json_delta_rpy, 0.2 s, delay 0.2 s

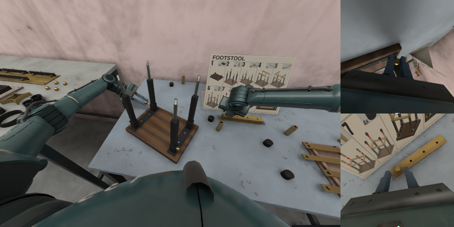R 571 -213 68, 53 -23 -82, -40 -92 0, 38. L 581 245 57, 9 -81 -58, 75 -33 57, 16. Base. Head 10 46. Camera 109 14 484, 68 12 -72, 17 -98 0

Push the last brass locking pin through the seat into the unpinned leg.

{"right": {"position": {"x": 3.5, "y": -2.1, "z": -5.6}}, "left": {"grip": 0.00}}
